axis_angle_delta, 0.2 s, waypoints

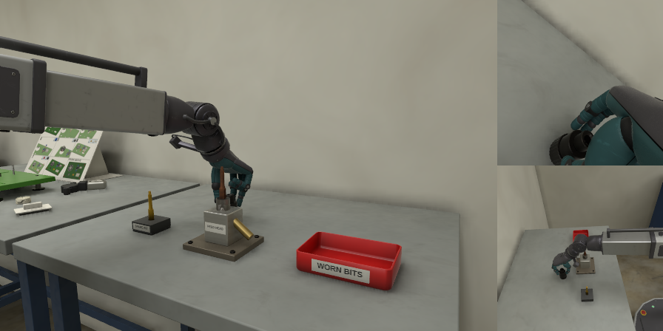R 795 -120 48, -1 0 -100, 100 -9 -1, 34, tips 15 22 122, 24 70 123, 7 72 123, -8 28 65, -17 31 56. Base. Camera 133 -586 264, 84 52 -16, 52 -85 -2

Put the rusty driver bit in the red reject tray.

position: 0.0 0.0 3.6; rotation: -0.02 -0.02 -1.00 1.0; gripper: 4.3; thumb: 0.0 -0.5 0.0; index: 0.0 0.6 0.0; middle: 0.0 0.6 0.0; ring: 0.0 0.1 0.5; little: 0.0 0.0 0.5
base: 0.0 0.0 0.0
